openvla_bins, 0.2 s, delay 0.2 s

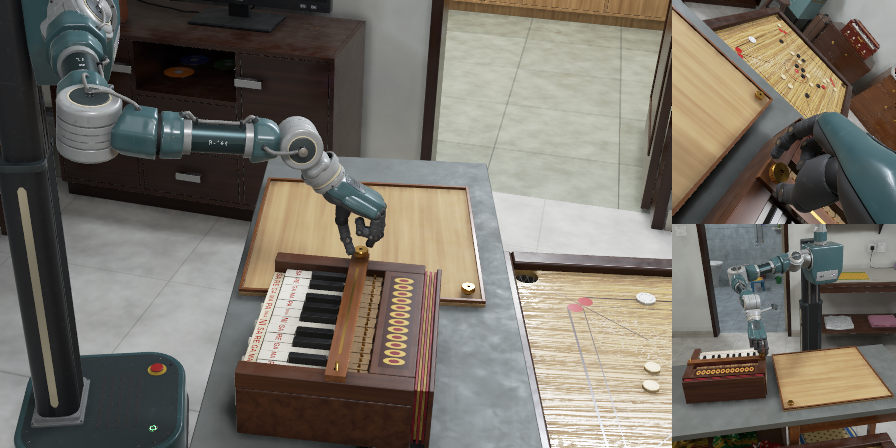R 40 34 1594, -2 88 48, 100 -2 8, 10, tips 4 31 124, 27 65 125, 6 45 70, -10 42 62, -21 41 56. Base. Camera 960, 2 -87 -49

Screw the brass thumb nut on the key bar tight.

128 128 128 128 128 128 0 134 132 127 125 123 126 128 128 128 128 128 128 128 128 128 128 128 128
